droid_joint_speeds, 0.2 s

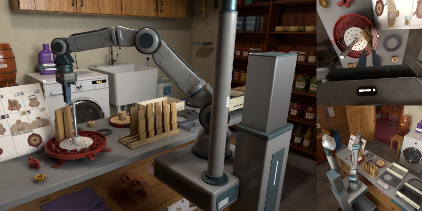R joints -37 39 8 62 -6 80 -45, 525 409 976, 1 0 -100, 100 -1 1, 16. Torso joints 402. Base. Camera -539 772 1265, 74 -61 -28, -63 -78 1

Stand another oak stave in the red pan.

[-0.01, -0.32, -0.20, 0.37, 0.15, -0.06, 0.89, 0.85, 0.000, 0.000, 0.000, 0.00]
